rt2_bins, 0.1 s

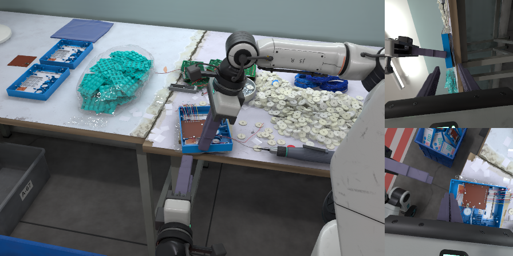R 346 -473 41, 25 6 -97, 28 -96 1, 1. L 371 -392 25, 9 -100 0, 0 0 -100, 52. Camera 253 176 625, 14 -76 -63, -98 -20 1

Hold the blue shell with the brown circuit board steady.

0 126 134 128 128 127 135 255 129 124 128 128 128 128 152
